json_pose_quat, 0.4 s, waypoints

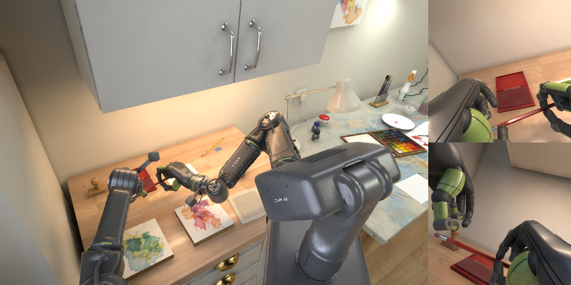R 467 -344 88, 76 -3 -65, 59 -40 70, 0, tips 18 34 107, 20 51 108, 7 45 66, -10 42 59, -21 41 53. L 508 -274 111, -17 -34 -93, -85 53 -4, 19, tips 17 -23 106, 17 -71 108, 6 -43 74, -10 -41 65, -21 -39 60. Camera 149 272 774, 16 -78 -60, -97 -23 4
{"right": {"position": [0.467, -0.344, 0.088], "rotation": [0.242, 0.764, 0.492, 0.341], "gripper": 0.000, "thumb": [0.018, 0.034, 0.107], "index": [0.020, 0.051, 0.108], "middle": [0.007, 0.045, 0.066], "ring": [-0.010, 0.042, 0.059], "little": [-0.021, 0.041, 0.053]}, "left": {"position": [0.508, -0.274, 0.111], "rotation": [0.156, 0.472, -0.861, 0.109], "gripper": 0.019, "thumb": [0.017, -0.023, 0.106], "index": [0.017, -0.071, 0.108], "middle": [0.006, -0.043, 0.074], "ring": [-0.010, -0.041, 0.065], "little": [-0.021, -0.039, 0.060]}}

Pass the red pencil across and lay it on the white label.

{"right": {"position": [0.454, -0.387, 0.073], "rotation": [0.159, 0.813, 0.476, 0.295], "thumb": [0.018, 0.037, 0.105], "index": [0.020, 0.047, 0.107], "little": [-0.021, 0.040, 0.053]}, "left": {"position": [0.531, -0.233, 0.153], "index": [0.017, -0.071, 0.107], "middle": [0.006, -0.044, 0.073], "ring": [-0.010, -0.040, 0.065], "little": [-0.022, -0.039, 0.059]}}
